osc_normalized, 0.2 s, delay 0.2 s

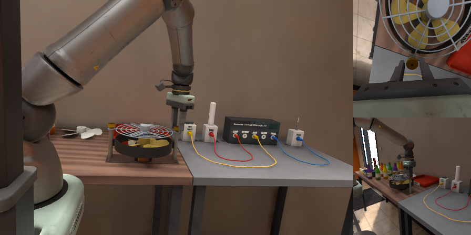R 405 -374 933, 0 0 -100, 90 44 0, 35. Base. Camera -460 -207 1130, 97 -18 -18, -17 -98 9

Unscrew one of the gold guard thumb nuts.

[0.002, 0.003, -0.003, 0.002, -0.005, -0.670, 0.36, 0.000, 0.000, 0.000]
